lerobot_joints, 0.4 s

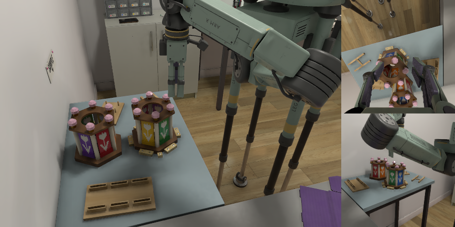R joints -56 108 53 128 53 104 138, 510 -78 237, 2 -1 -100, 66 75 1, 70. Torso joints 618. Base. Camera 959 420 617, -53 -61 -59, -76 66 -1
{"j1.pos": -55.5, "j2.pos": 108.4, "j3.pos": 53.4, "j4.pos": 127.5, "j5.pos": 52.9, "j6.pos": 104.4, "j7.pos": 138.1, "grip.pos": 58, "t1.pos": 617.6, "forward.pos": 0.0, "left.pos": 0.0, "turn_left.pos": 0.0}

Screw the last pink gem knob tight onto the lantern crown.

{"j1.pos": -57.1, "j2.pos": 108.3, "j3.pos": 50.8, "j4.pos": 129.6, "j5.pos": 50.0, "j6.pos": 105.0, "j7.pos": 136.7, "grip.pos": 58, "t1.pos": 618.7, "forward.pos": 0.0, "left.pos": 0.0, "turn_left.pos": 0.0}
